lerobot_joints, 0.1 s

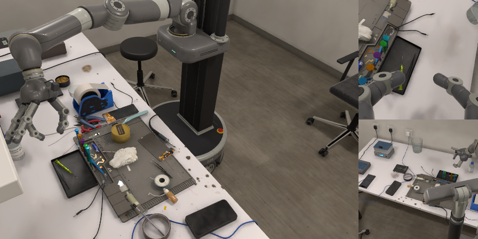R joints -2 76 62 27 -52 84 -26, 829 354 190, 8 58 -81, 91 29 30, 47, tips 0 -34 171, 30 125 157, 0 36 174, -30 124 157. Torso joints 681. Camera 913 1159 905, -45 -59 -67, -82 57 5
{"j1.pos": -2.3, "j2.pos": 76.0, "j3.pos": 61.8, "j4.pos": 27.3, "j5.pos": -52.4, "j6.pos": 84.2, "j7.pos": -26.4, "grip.pos": 31, "thumb_x.pos": 0.0, "thumb_y.pos": -34.4, "thumb_z.pos": 171.4, "index_x.pos": 30.3, "index_y.pos": 124.7, "index_z.pos": 156.9, "middle_x.pos": 0.0, "middle_y.pos": 36.0, "middle_z.pos": 174.5, "ring_x.pos": -30.3, "ring_y.pos": 124.3, "ring_z.pos": 157.1, "t1.pos": 681.0}

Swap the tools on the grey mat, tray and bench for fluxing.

{"j1.pos": -2.3, "j2.pos": 76.0, "j3.pos": 61.8, "j4.pos": 27.3, "j5.pos": -52.4, "j6.pos": 84.2, "j7.pos": -26.4, "grip.pos": 96, "thumb_x.pos": 0.0, "thumb_y.pos": -88.2, "thumb_z.pos": 177.4, "index_x.pos": 30.3, "index_y.pos": 124.8, "index_z.pos": 156.8, "middle_x.pos": 0.0, "middle_y.pos": 84.6, "middle_z.pos": 179.6, "ring_x.pos": -30.3, "ring_y.pos": 123.4, "ring_z.pos": 157.4, "t1.pos": 681.0}
